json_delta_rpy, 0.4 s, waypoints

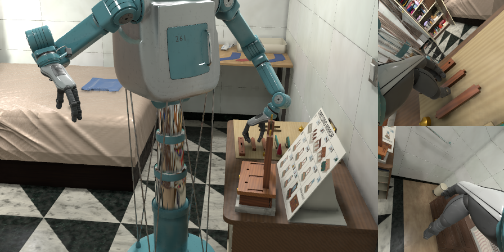R 189 -540 395, -1 1 -100, 100 -1 -1, 96, tips 15 -12 123, 21 106 124, 4 106 125. L 159 363 39, 0 0 -100, 71 70 0, 29, tips 15 -25 125, 23 -68 126, 6 -69 126. Base. Camera 1310 -1065 832, -69 62 -38, 66 75 1

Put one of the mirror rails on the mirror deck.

{"right": {"position": {"x": 0.3, "y": 0.2, "z": -0.2}, "thumb": {"thumb_x": 0.0, "thumb_y": 0.1, "thumb_z": 0.0}, "index": {"index_x": 0.0, "index_y": -0.1, "index_z": 0.0}}, "left": {"position": {"x": 0.2, "y": 0.1, "z": -12.3}, "rotation": {"roll": 0.3, "pitch": -0.4, "yaw": 0.0}, "thumb": {"thumb_x": 0.1, "thumb_y": 0.4, "thumb_z": 0.1}, "index": {"index_x": 0.4, "index_y": -0.2, "index_z": 0.4}, "middle": {"middle_x": 0.0, "middle_y": -0.2, "middle_z": 0.1}}, "base": {"forward": 0.1, "left": -0.1, "turn_left": 0.0}}
